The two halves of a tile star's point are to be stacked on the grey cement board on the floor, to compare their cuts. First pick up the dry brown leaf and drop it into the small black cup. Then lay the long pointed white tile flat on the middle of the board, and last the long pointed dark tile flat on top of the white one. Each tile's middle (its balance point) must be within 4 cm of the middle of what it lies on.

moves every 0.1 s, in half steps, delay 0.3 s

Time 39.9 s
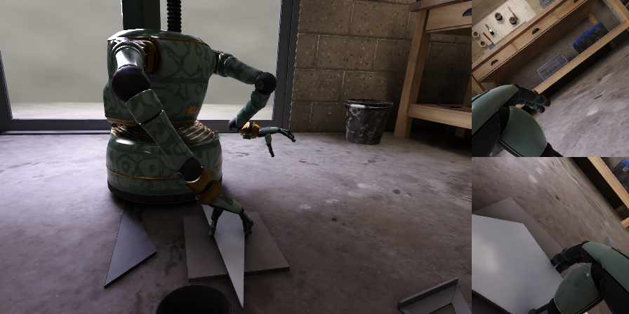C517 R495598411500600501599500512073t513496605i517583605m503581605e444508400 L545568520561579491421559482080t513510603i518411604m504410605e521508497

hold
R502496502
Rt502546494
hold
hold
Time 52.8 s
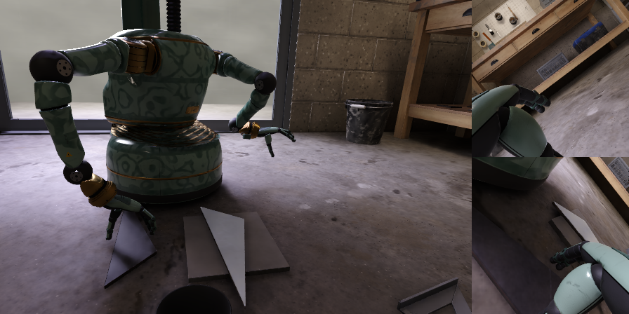C517 R434599411500600500593501538081t512489603i518589604m503590605e406502400 L545568520561579491421559482080t513510603i518411604m504410605e521508497

Rt500511502i499492501m500493501
Ri500493500m500492501
Ri500494500
Rt500508501i500493500
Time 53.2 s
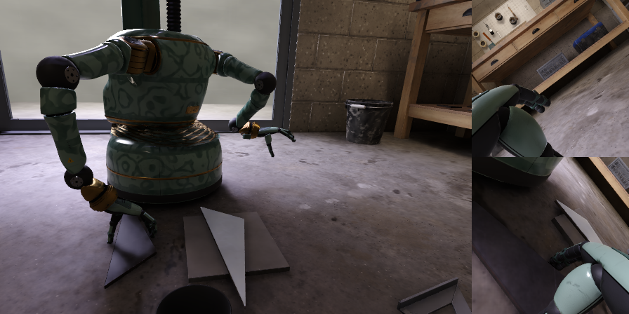C517 R434601411501600500593499538081t512491603i518587605m504588604e409505399 L545568520561579491421559482080t513510603i518411604m504410605e521508497

Ri500492501
Rt500502501i500492501
Rm500492502
Rm500497501
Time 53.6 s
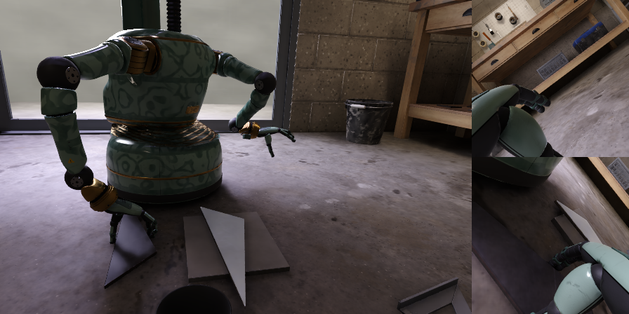C517 R434601412501600500592499538077t512495604i518580605m504587604e409505399 L545569520561579491421559482080t513510603i518411604m504410605e521508497

Rt500509502m500495501
R494508498t501527501i500483500m500490501
Rt502544497i499472498m500483501
Rt503548494i499469497m500480500
Ri499469496
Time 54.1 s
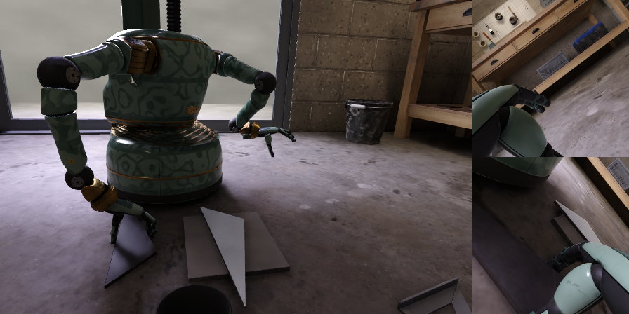C517 R434601412501600500592499538076t512494604i518579605m504586604e409505399 L545569520561579491421559482080t513510603i518411604m504410605e521508497

Rt503546493m500484500
hold
hold
hold
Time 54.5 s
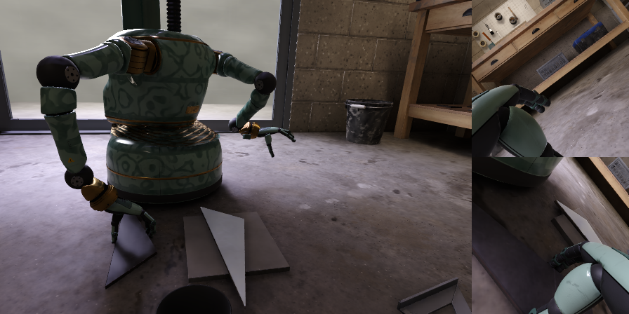C517 R434601412501600500592499538069t512499605i518578605m504582605e409505399 L545569520561579491421559482080t513510603i518411604m504410605e521508497

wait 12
R498500498
R498492496
R507492487500496502500
R520494476500492502500
R531496460500488500500
R540488451500486500500
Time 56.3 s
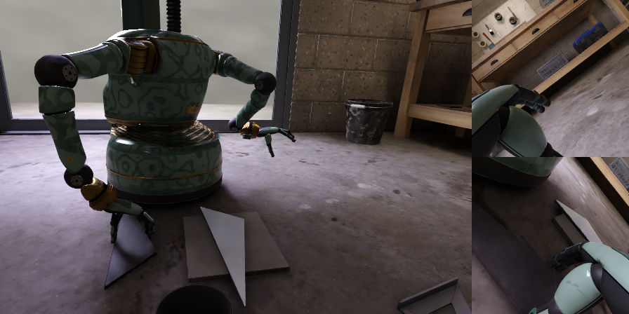C517 R434601410500600500592500539068t512499605i518578605m504581605e409503399 L545568520561579491421559482080t513510603i518411604m504410605e521508497

R535462461498488500500
R530436472498494500500
R544432475500504500500e527440490
R566444471500512500500
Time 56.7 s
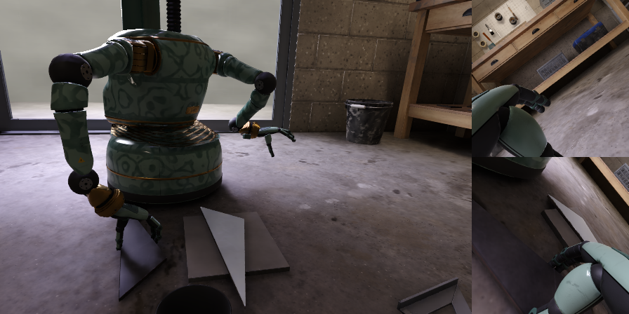C517 R441599402499600501588500547068t512499605i518578605m504581605e416503397 L545568520561579491421559482080t513510603i518411604m504410605e521508497

R585466469498518500500
R594484473498520500500
R599492488500520500500
R602492504500522498500
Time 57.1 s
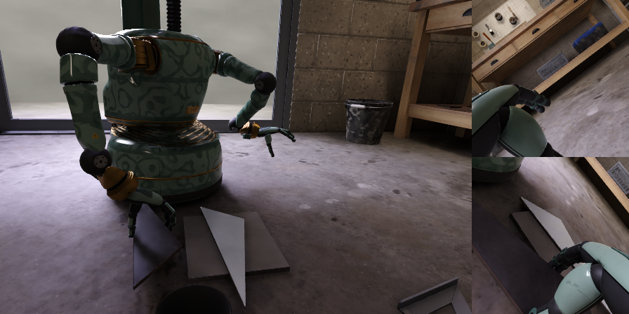C517 R455586395499600500591501541068t512499605i518578605m504581605e425491395 L545568520561579491421559482080t513510603i518411604m504410605e521508497

R598492524498522498500
R591494539498520498500
R576496548500518498500e492538499
R560498553502514498500e472554498
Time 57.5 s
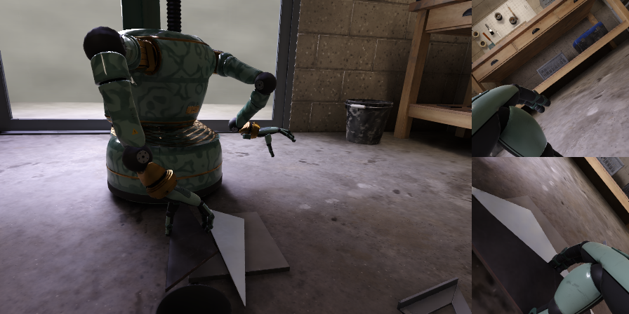C517 R474585394499600500596501528068t512499605i518578605m504581605e434491396 L545568520561579491421559482080t513510603i518411604m504410605e521508497

R548502548500510498500e470568504
R539522537498508498500
R528540526
R515540515
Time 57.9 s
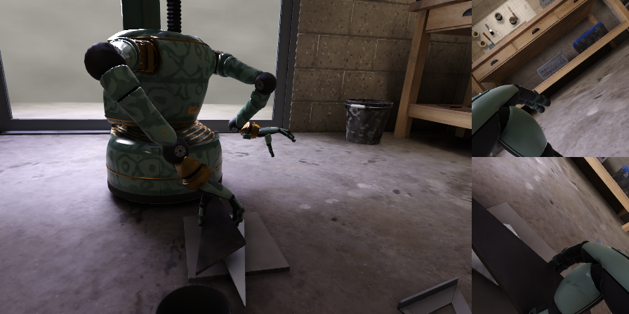C517 R491585406499600501599501516068t512499605i518578605m504581605e432501396 L545568520561579491421559482080t513510603i518411604m504410605e521508497

R504532506
R500522502
R498512500
R498504500
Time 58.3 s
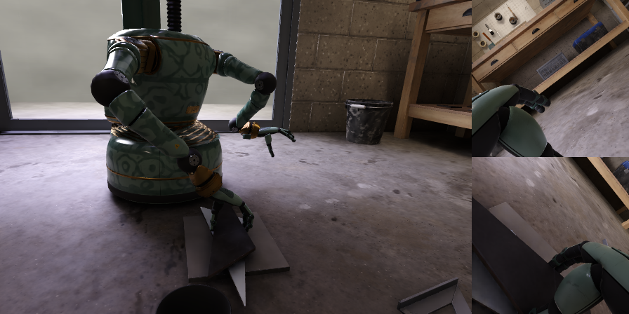C517 R495593410499600500599501514068t512499605i518578605m504581605e434510399 L545568520561579491421559482080t513510603i518411604m504410605e521508497

hold
hold
hold
hold
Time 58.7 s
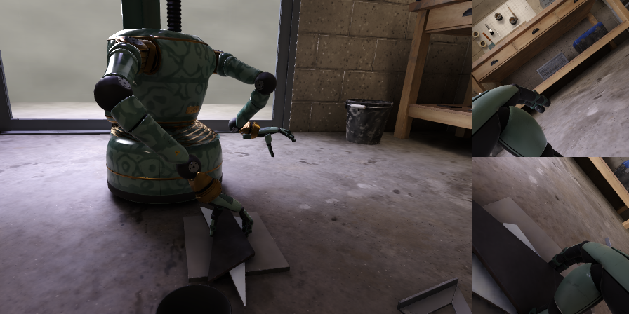C517 R495595410500600500599500514068t512499605i518578605m504581605e435513400 L545568520561579491421559482080t513510603i518411604m504410605e521508497

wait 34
R500502500t501535497i500475499m500490500
R500504500t500512501i500492501m500497500
Rt500499500i500501500m500501500
Rt500498500i499502500m500502500
Rt500498500i500503500m500503500
Rt500497500i500504500m500504500
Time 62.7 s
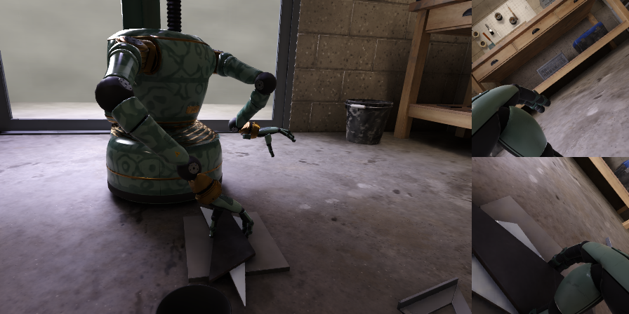C517 R495596410500600500599500514070t512498605i518579605m504582605e435513400 L545568520561579491421559482080t513510603i518411604m504410605e521508497

R500496502t501495499i500508499m500506500
R500492502
R498484500t501496499
R498478502
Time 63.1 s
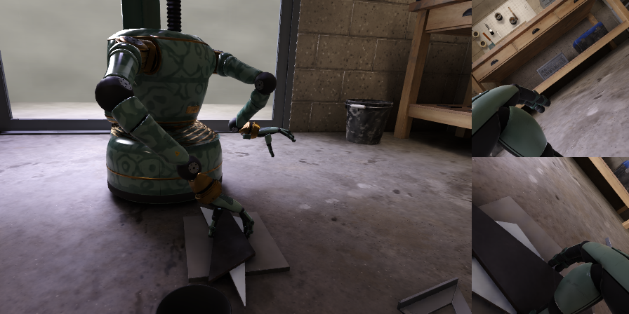C517 R495596410500600500599500514078t512494605i518584605m504586605e435513400 L545568520561579491421559482080t513510603i518411604m504410605e521508497

R499470508498500498500
R501460514497500492500
R498446520491500483500
R498434524488500477500
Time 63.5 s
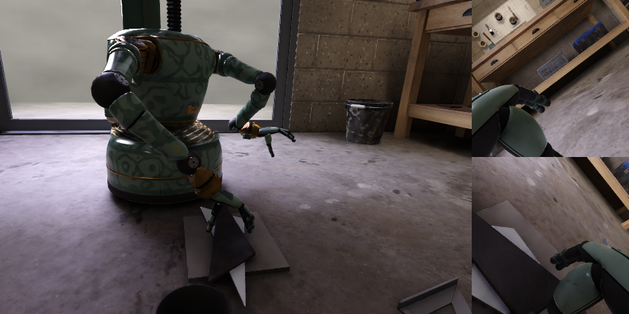C517 R495592410500600500599500514081t513490603i518589604m504590605e434511399 L545569520561579491421559482080t513510603i518411604m504410605e521508497

R500428524486500475500
R502432524488500477500
R501446518493500483500e472500504
R501462514497500492500e484502503
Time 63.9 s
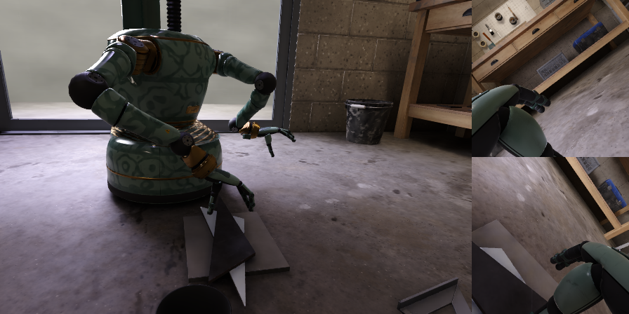C517 R495579414513599493598488514081t513490603i518589604m504590605e423511399 L545568520561579491421559482080t513510603i518411604m504410605e521508497

R499480508e496498500
hold
hold
R500500500
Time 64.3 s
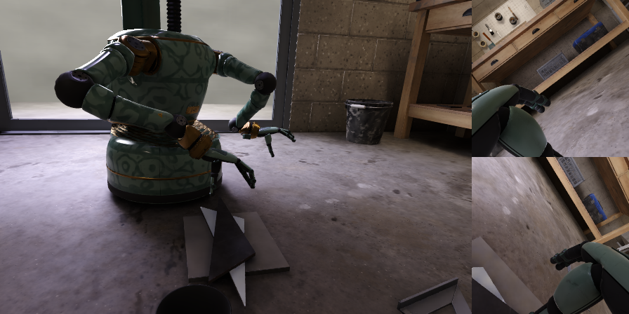C517 R496568418523597488597479515081t513490603i518589604m504590605e416511399 L545568520561579491421559482080t513510603i518411604m504410605e521508497

hold
hold
hold
hold
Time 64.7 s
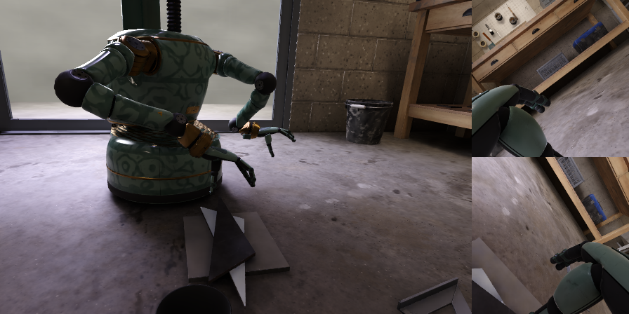C517 R496568418523597488597479515081t513490603i518589604m504590605e416511399 L545568520561579491421559482080t513510603i518411604m504410605e521508497

hold
hold
hold
hold
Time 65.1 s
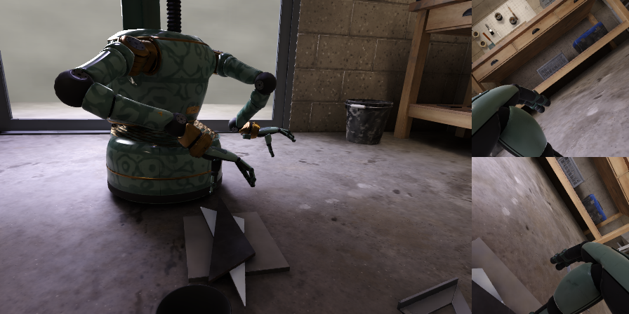C517 R496568418523597488597479515081t513490603i518589604m504590605e416511399 L545568520561579491421559482080t513510603i518411604m504410605e521508497

hold
hold
hold
hold
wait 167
done
